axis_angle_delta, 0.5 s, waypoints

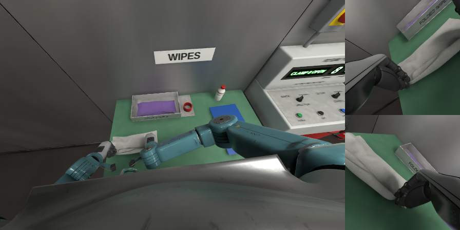R 303 81 27, 1 0 -100, 100 7 1, 0, tips 14 36 125, 24 48 125, 6 50 125. L 287 291 28, 1 0 -100, -100 -7 -1, 0, tips 14 -40 125, 24 -50 125, 6 -51 125. Base. Head -7 58. Camera 94 -8 667, 52 -6 -85, -12 -99 0

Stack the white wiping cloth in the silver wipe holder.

right position: -0.2 0.0 -0.6; rotation: -0.08 -0.27 0.96 0.6; thumb: 0.2 1.7 -0.5; index: -0.2 -0.5 -0.2; middle: -0.1 -0.5 -0.3
left position: -0.4 0.0 -0.6; rotation: 0.21 0.01 0.98 0.5; thumb: 0.2 -1.6 -0.5; index: -0.2 0.7 -0.3; middle: 0.0 0.6 -0.3
base: 0.0 -0.1 0.0
head: 0.2 0.0
